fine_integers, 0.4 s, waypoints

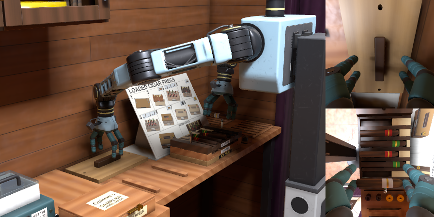R 320 -120 138, -2 28 -96, 100 -1 -2, 92, tips 19 -54 131, 19 54 131, -19 56 131, -19 -56 130. L 552 294 57, 0 0 -100, 100 -1 0, 85, tips 19 51 131, 19 -51 131, -19 -50 131, -19 51 131. Base. Camera -542 1417 617, 58 -78 -25, -80 -60 -1
31988,-11991,13803,-20753,-20440,-2703,9179,1858,-5413,13117,1857,5386,13124,-1857,5635,13053,-1857,-5612,13046,55204,29382,5673,-22238,-22103,-2,8523,1871,5060,13149,1857,-5083,13092,-1857,-5040,13135,-1857,5075,13120,0,0,0

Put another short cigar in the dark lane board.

30935,-736,12350,-20604,-20344,-3164,9178,1858,-5375,13140,1857,5420,13164,-1857,4577,13260,-1857,-4601,13262,55183,29385,5682,-22241,-22106,3,8557,1871,5078,13146,1857,-5113,13055,-1857,-5070,13131,-1857,5106,13116,22,-21,-1
